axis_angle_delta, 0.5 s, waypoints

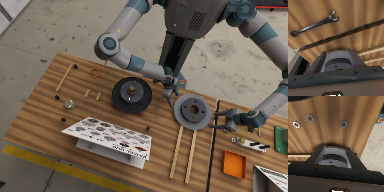R 470 75 47, 8 42 -90, -98 20 0, 79. L 526 346 48, -9 -42 -91, 98 -21 0, 80. Base. Camera 932 -59 1044, -39 -6 -92, -29 95 6

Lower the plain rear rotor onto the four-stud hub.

right position: 0.0 0.0 -2.9; rotation: -0.97 0.22 -0.07 0.1
left position: 0.0 0.0 -3.0; rotation: 0.49 -0.87 -0.04 0.2
base: 0.0 0.0 0.0
